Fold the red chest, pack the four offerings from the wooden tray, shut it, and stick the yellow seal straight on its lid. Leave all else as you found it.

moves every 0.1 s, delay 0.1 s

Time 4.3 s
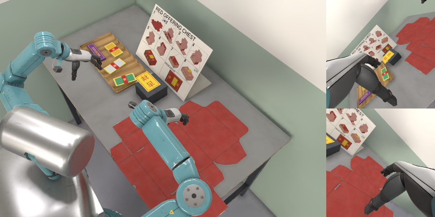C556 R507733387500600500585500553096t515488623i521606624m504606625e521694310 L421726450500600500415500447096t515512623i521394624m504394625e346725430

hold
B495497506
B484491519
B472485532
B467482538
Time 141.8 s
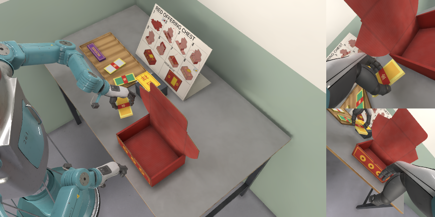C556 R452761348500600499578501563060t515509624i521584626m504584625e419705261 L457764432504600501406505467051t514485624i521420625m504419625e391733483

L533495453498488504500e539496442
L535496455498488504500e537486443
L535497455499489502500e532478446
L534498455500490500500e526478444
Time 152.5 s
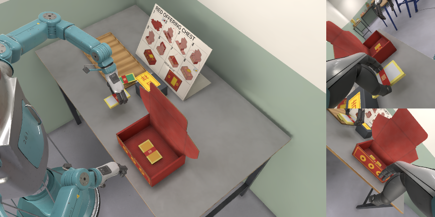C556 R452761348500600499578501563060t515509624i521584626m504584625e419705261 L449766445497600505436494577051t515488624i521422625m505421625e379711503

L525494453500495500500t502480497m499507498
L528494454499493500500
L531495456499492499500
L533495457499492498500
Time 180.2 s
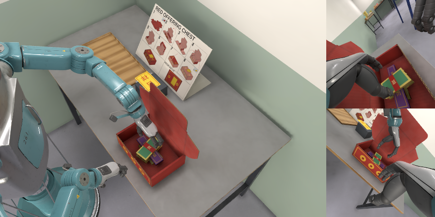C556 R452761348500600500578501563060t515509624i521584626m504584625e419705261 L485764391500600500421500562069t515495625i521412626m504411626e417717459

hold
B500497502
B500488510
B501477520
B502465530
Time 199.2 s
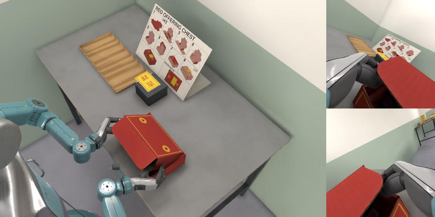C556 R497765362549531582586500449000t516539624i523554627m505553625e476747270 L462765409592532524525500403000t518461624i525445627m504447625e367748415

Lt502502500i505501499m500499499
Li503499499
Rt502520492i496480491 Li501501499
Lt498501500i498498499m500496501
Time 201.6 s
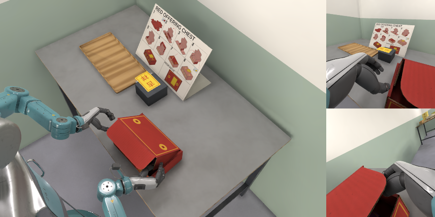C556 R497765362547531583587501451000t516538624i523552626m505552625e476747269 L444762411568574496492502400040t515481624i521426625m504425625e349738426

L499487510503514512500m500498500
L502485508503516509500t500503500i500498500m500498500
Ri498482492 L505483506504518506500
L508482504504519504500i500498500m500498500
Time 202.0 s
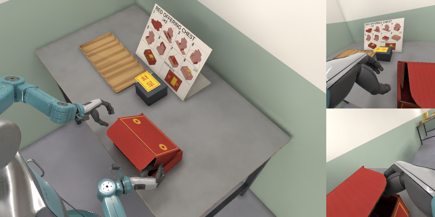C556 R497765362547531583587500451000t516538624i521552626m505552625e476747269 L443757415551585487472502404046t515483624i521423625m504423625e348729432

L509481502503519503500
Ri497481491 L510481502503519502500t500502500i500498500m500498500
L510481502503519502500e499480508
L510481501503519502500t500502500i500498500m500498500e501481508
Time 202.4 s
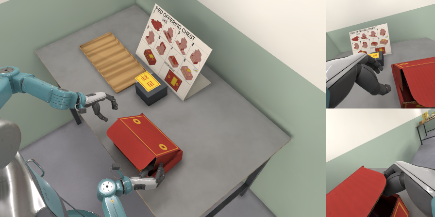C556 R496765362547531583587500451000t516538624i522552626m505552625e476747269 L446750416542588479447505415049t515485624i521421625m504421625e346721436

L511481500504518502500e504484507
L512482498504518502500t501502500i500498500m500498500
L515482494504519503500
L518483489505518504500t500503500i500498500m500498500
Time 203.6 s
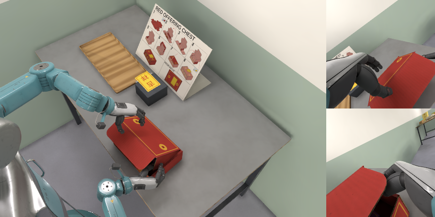C556 R496765362547532583587500451001t516537624i521553626m505552625e475747269 L472738389510599487411503454064t515493624i521413625m504414625e390711430

Rt500498500i500502500m500503500 L500500500500500500500
hold
Rt500501500i500500499 L500500500
L500501500
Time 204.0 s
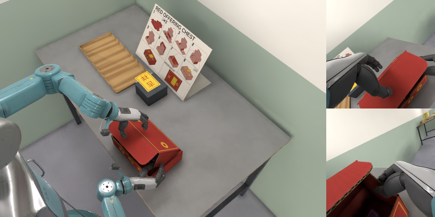C556 R496765362546532583587500451006t516535625i522556627m505555625e475748269 L474738386509599488412502453065t515493624i521413625m504413625e394711428

Rt500499500i500506499m500504500 L509502487502500502500t500502500i500498500m500498500
R500499500t499501500i500504499m500501500e496503498 L522505467506499504500t500501500i500500501m500499500
Rt499495500i500509499m500506500e494505497 L530506454508498506500t500504500i500497500m500497500
R500500498t499499500i500501500m500502500 L531506451508498506500i500498500
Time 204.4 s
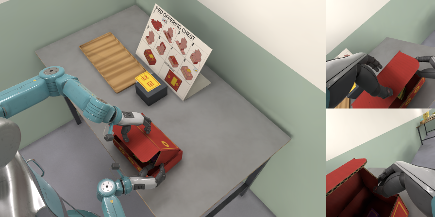C556 R496765363546532583587500451008t516535625i521559625m505558625e474748269 L478739381506599492412501453068t515494624i521412625m504412625e401710422

R494500495499498500500t499494500i500505501m500507501e492506492 L522504466506499504500
R487500491499496500500t500498500i500500501m500502501e488507484 L509502485
R483500488499495501500t500493500i500505500m500507500e487507479 L501501497
R483500487498494501500t500499500i500499500m499500500e488505478
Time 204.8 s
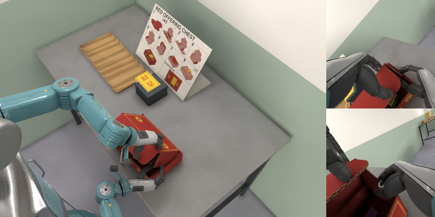C556 R494765360544533584589500454018t515531625i521564626m505563626e471751265 L487741367499600500413500451073t515497624i521409625m504410625e415707407

R489499485494493502500t500495500i500505500m500505500e495499477 Lt500499500
R496497483490493503500t500500499i499500500m499500500e506491479
R503495484486492504500t500494500i500506500m500506500 Lt501499500
R508495485483492505500t500499500i500500499m500500499 Li501502500
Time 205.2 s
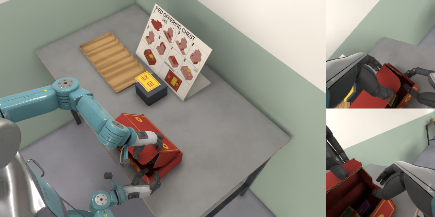C556 R489765354535541584593499462025t515527624i521567626m504567626e469750256 L487741367500600500413500452073t515497624i521409625m504410625e415707407

R510494485482493506500t500495500i500505500m500505500
R511494485482493506500t500499500i500501500m500501500
R511495486483493505500t500494500i500506500m500506500 Li500502501
R512496487483492504500t500499500i500501500m500501500
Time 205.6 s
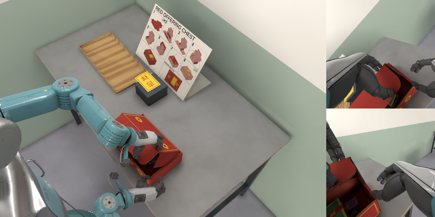C556 R492763347522564574596498473032t515523624i521570625m504570625e477742250 L487741367500600500413500451073t515497624i522409625m504410625e415707407

R513496490484490504500t500494500i500506500m500506500
R515496493485488503500t500499500i500501500m500501500e517473492
R516498497487486502500t500495500i500505500m500505500
R517499500489484501500t500499500i500501500m500501500
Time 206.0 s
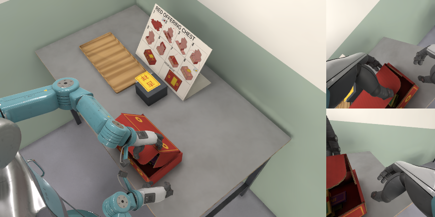C556 R497762343509580559599498488040t515519624i521575625m504575625e484732247 L487741367500600500413500451072t515497624i521410626m504410625e415707407

R517500504491483499500t500495500i500505500m500505500
R518501508493482498500t500499500i500501500m501500500 Li500502500
R518502510495481498500t500495500i500504500m500504500
R518502510496481498500t501499500i500501500m500501500
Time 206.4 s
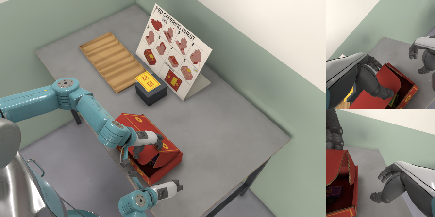C556 R504763344497588548599497512047t515516624i521578625m504578625e488725245 L487741367500600500413500451072t515497624i521410626m504410625e415707407

R518502510496481498500t501496500i500504500m500504500
R517502511495481498500t500499500i500501500m500501500
R517502511495481498500t500496500i500504500m500504500 Li500501499
R517502511496481498500t500499500i500501500m500501500
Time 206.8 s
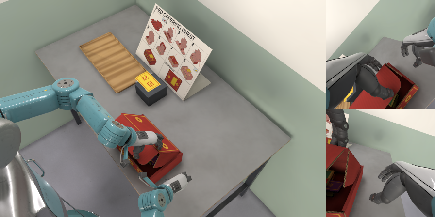C556 R511764348487591539592496540053t515513624i521581625m504581625e490720246 L487741367500600500413500452072t515497624i521410626m504410625e415707407

R518502511496481498500t500496500i500504500m500504500
R518502511495481498500t500499500i500501500m500501500
R517502511495481498500t500496500i500504500m500504500
R517502511496481498500t500499500i500501500m500501500 Li500501501
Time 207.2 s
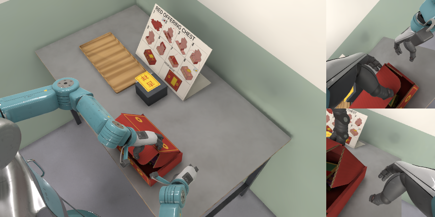C556 R518765353479594529577498564058t515510624i521584625m504584625e494717252 L487741367500600500413500452072t515497624i521410625m504410625e415707407

R517502511496481498500t500496500i500504500m500504500
R517502511495481497500t500499500i500501500m500501500
R516503512495481497500t500496500i500504500m500504500
R515503513495481498500t500499500i500501500m500501500
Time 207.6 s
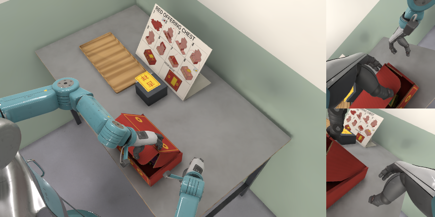C556 R525766357476596516557501582064t515508624i521587625m504587625e496715262 L487741367500600500413500452072t515497624i521410625m504410625e415707407

R508507519496483498500t500496500i500503500m500503500
R498513528497486498500
R495513523498492499500
R497506511499497499500
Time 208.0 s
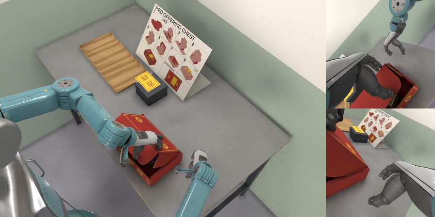C556 R528769365475597505535504594070t515504625i521589625m504589625e496715279 L487741367500600500413500452072t515497624i521410626m504410625e415707407

hold
hold
hold
R491505510500497500500 L501500504502495498500
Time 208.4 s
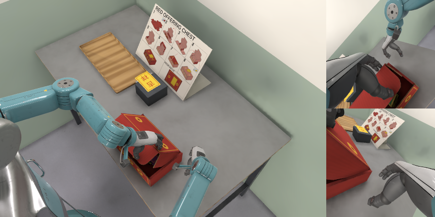C556 R527770368476597503533505594071t515504624i521590625m504590625e495716282 L487741367500600500413500452072t516497624i521410626m504410625e415707407

R482510519500495500500e497502515 L501501507504491496500
R477512523500494500500 L501511507506493493500t499500500i500499500
R480510519500495500500 L501522504507497491500i500499500
R483509510 L501528501507500491500
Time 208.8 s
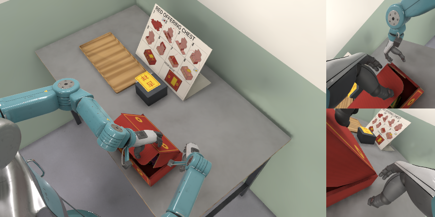C556 R521774374476597502527505596071t515504624i521590625m504590625e494717287 L487742369505600505417507445072t516497624i521411626m504410625e415708407

R487506502 L500529500506501493500
R493503498 L501529501505500495500e496512499
L501528502504500495500t499499500e497511498
R499500500500499500500 L498526499507500492500t499498501e497513496
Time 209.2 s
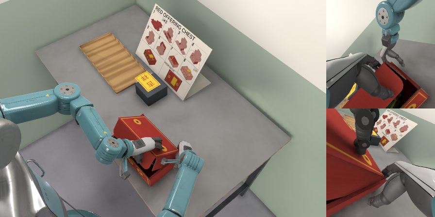C556 R515776376476597501525505597072t515504624i521591625m504590625e493719287 L488754370516598514419521446073t515498624i521410626m504410625e413714406

L494524496510500489500m500499500e498516494
L493518493e499512494
Ri500498500 L494514493500500500500t498499500i500497499m500497500
R500500500 L495508494495500506500i500498500
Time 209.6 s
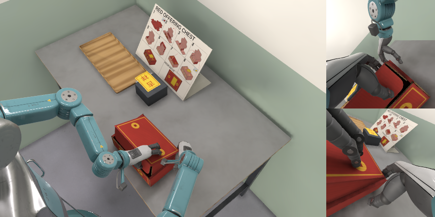C556 R515776376476597501524505597072t515504624i521592625m504590625e494719287 L487763369527593524422535448075t515499625i521408625m504409625e412719404

L495506495492500510500t499502500i500497500m501496500
Ri501498500 L496505495491501510500t501504500m501497501
L496505496491501510500t501504500i501499501m501498501
L496506496492500509500t501505500i501497501m501496501
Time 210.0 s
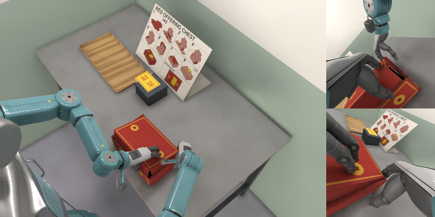C556 R515776376476597501524505597072t515503624i521591625m504590625e494719287 L485765366517597515419523446083t514501625i520403625m504403625e412720404

L496506496493500509500i501497500m501497500
Ri501498501 L496507496493501508500t500505500i501496500m501496500
L496507496494501507500i501496499m501496499
L497509497495500506500t500503500m501498500
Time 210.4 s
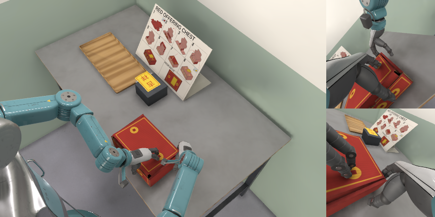C556 R515776376476597501524505597072t515503624i521590625m504590625e494719287 L483767365507600506418509444094t515506625i521398625m504397625e411721405

L498509497496500505500i499500500m501500500
L499506498497501503500i499502501m501502501
Lm501504501
Ri500499500 Lm501505501
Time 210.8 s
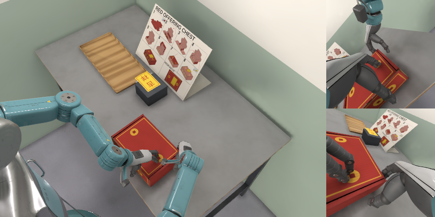C556 R515776376476597501524505597072t515503624i521590626m504590625e494719287 L482770364501600501417501444096t515509624i521396625m504393624e411723404

Lm501506501
Lm501507501
R507494496 L498491501t500498501i500499500m500503501e501493504
R521483488 L495473503t500494501i500502500m500504501e502484509
R528472479 L488466512499503501500t500488503i500506502m500503501
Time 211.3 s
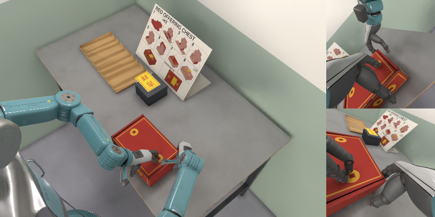C556 R516775375476597501524505597071t515503624i521590626m504590625e494718287 L481769364501600501417501444096t515509624i521398625m505397625e411722405

R524468471i500501500 L477478523500506501500t500481503i500510502m500506501
R512470466500501498500t500502500m500499500 L468492531500507500500t500500499i500498499m500504500
R496477461499501496500t500506500i500498500m500498500 L465499534500507500500i500498498m500503499
R481486460499502494500t501500500i500502500m500499500 L465501533500507501500t500509497i500497498m500503499e460497537
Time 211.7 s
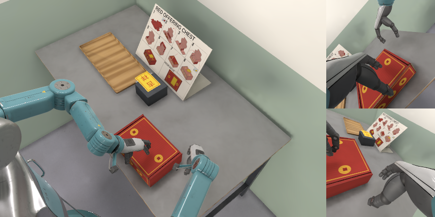C556 R525763364477597502525504597071t515503624i521590626m504590625e497713278 L472760372501600500413501450075t515494627i521406627m504402626e404718416

R469495462499502493500t500506500i500497500m500497500 L466501533500507501500t500502499i500501499m500503500e458494534
R462501465499502492500t500501500i500500499 L466501534500507501500t500496500i500504500m500505500e454493532
R460503466499502492500i500497500 L465501534500507501500t500499500i500501500m500501500e450493528
R460503467499502492500t500501500i500496500m500497500 L465501533500507500500t500494501i500504501m500502500e447491525
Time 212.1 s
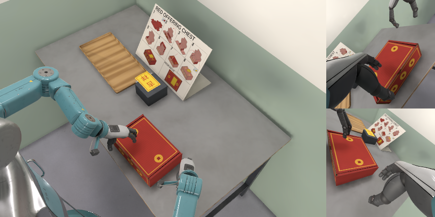C556 R515760348488599501528503596064t515508625i521588626m504587625e496710255 L458760386500600500409500459081t515501625i521405625m504405625e385716431

R460503467499502492500t500505500i500497500m500498500 L465501533500507500500t500499500i500501500m500502500e445489521
R468503474500501494500t500501500i500499500 L465502534500507501500t500497500i500504500m500505500e443487517
R483501487t500503500i500498500m500498500 L466501534500507500500i500502499m500505500e442484512
Rt500499500i500499500m500499500 L466501534499507500500t500497499i500503499m500505500
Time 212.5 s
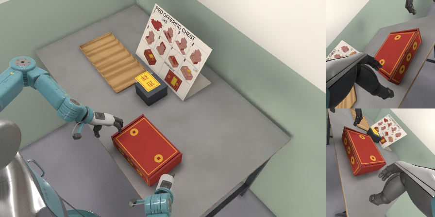C556 R501761334500600501532499595059t515511625i521585625m504585625e491708239 L442761400500600500405500469074t515498625i521408626m504409625e362712439

Rt500499500 L466502534500507501500t500497500i500504500m500505500
L473501526500506500500t500496500i500506500
L487500513t500498500i500502500m500501500
Lt500491500i500505500m500502500
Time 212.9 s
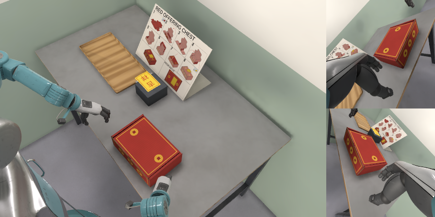C556 R499761334500600501531499595059t515510625i521584626m504584625e491708238 L428761413500600500402500479065t515494625i521413625m505415625e339705440

L501501500t500498500i500501500m500501500
Lt500494500i500506500m500503500
Lt500502500i500499500m499500500 B500501499
L500500500 B504506495
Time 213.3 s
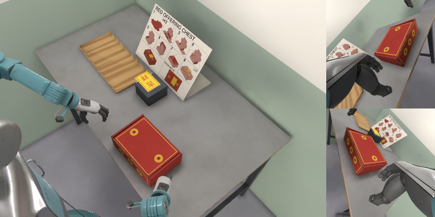C556 R499761334500600501531499595059t515510625i521584626m504584625e491708238 L428761414501600500402501479058t515489625i521417625m505416625e338704440

Lm500499500 B512514488
B520523479
B528531470
B534538463
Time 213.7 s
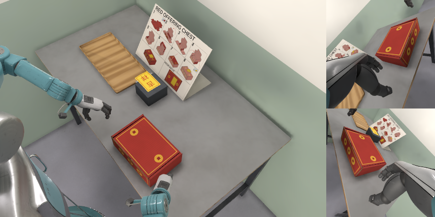C556 R501761336500600501534499594059t515510625i521584626m504584625e489708241 L432761419501600500401500483060t515490625i521416625m504416625e343704449

B538543459
B541546456
B542547455
B541546456
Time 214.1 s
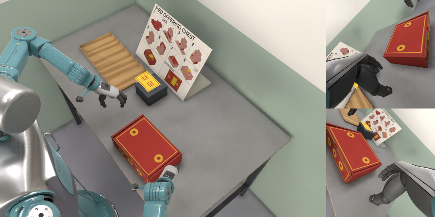C556 R506761345500600501546499589059t515510625i521584626m504584625e482708252 L448761435500600500400500495060t515491625i521416625m504416625e363704476

B538542460
B533537465
B527531471
B520523478
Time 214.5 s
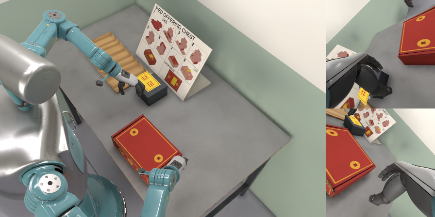C556 R512761354500600501556499583059t515510625i521584626m504584625e477708264 L466761451500600499400500508060t515491625i521416625m504416625e387704501

B512513487
hold
hold
hold
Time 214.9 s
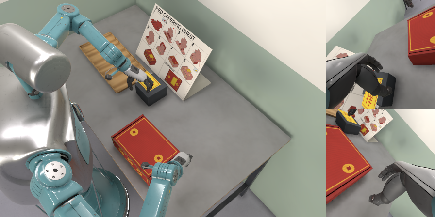C556 R515761357500600501560500580059t515510625i521584626m504584625e476708269 L473761456500600499401500512060t515491625i521416625m504416625e396704509

hold
hold
hold
hold
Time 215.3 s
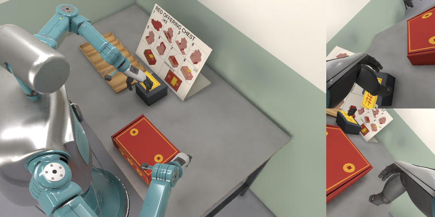C556 R515761356500600501560499580059t515510625i521584626m504584625e476708268 L473761455500600500401500512060t515491625i521416625m504416625e396704509

L513491502500506500500
L526481503500511501500t500495500i500504500m500502500
L533475503500513501500t500498500i500502500
L532475503501514501500t500495500i500505500m500505500
